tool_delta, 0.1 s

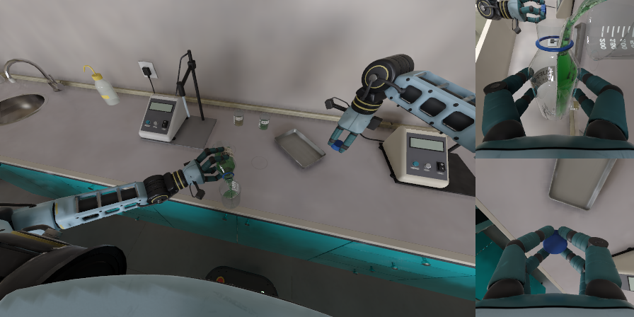R 323 392 367, 0 100 0, 66 0 75, 4, tips 20 -8 129, 19 12 130, -19 15 130, -19 -15 130. L -48 447 339, 88 0 48, 0 100 1, 59, tips 19 36 131, 19 -38 131, -19 -37 131, -19 38 131. Camera 580, 0 79 62, 100 0 0

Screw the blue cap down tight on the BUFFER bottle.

R500500500500500500496t498518490i500472483m500468482r500532482 L500499500500500502485t500474494i500540488m500539488r500461488
